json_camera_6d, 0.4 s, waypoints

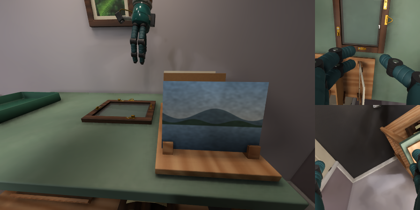R 306 -67 -87, 0 92 39, -83 -22 51, 126, tips 0 -75 146, 12 74 147, -12 74 147. L -60 -163 372, -9 95 31, 6 -30 95, 36, tips 0 27 145, 12 -26 147, -12 -26 147. Base. Head 25 23. Camera 982, 0 -92 -39
{"right": {"position": [0.306, -0.067, -0.087], "rotation": [-0.560, 0.326, -0.761, -0.828, -0.222, 0.514], "gripper": 0.126, "thumb": [0.000, -0.075, 0.146], "index": [0.012, 0.074, 0.147], "middle": [-0.012, 0.074, 0.147]}, "left": {"position": [-0.060, -0.163, 0.372], "rotation": [-0.994, -0.103, 0.030, 0.060, -0.301, 0.952], "gripper": 0.036, "thumb": [0.000, 0.027, 0.145], "index": [0.012, -0.026, 0.147], "middle": [-0.012, -0.026, 0.147]}, "base": [0.000, 0.000, 0.000], "head": [0.434, 0.399]}

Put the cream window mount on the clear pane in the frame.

{"right": {"position": [0.306, -0.067, -0.087], "rotation": [-0.560, 0.326, -0.761, -0.828, -0.222, 0.514], "gripper": 0.126, "thumb": [0.000, -0.075, 0.146], "index": [0.012, 0.074, 0.147], "middle": [-0.012, 0.074, 0.147]}, "left": {"position": [0.097, -0.175, 0.348], "rotation": [-0.979, -0.205, -0.022, 0.060, -0.386, 0.921], "gripper": 0.034, "thumb": [0.000, 0.026, 0.145], "index": [0.012, -0.025, 0.147], "middle": [-0.012, -0.025, 0.147]}, "base": [0.000, 0.000, 0.000], "head": [0.434, 0.399]}
